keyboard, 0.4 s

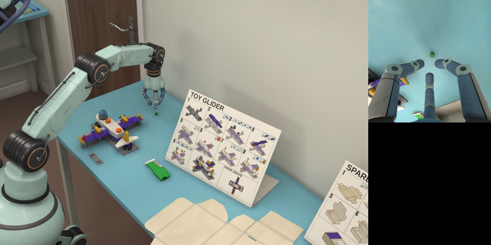R -126 1234 1903, -1 100 -1, 94 0 -33, 25, tips 0 -20 147, 18 10 146, -18 10 146. Base. Camera 1300, 0 57 82, 100 0 0

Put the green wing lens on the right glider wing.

> d6 f25 w4 e3 x1
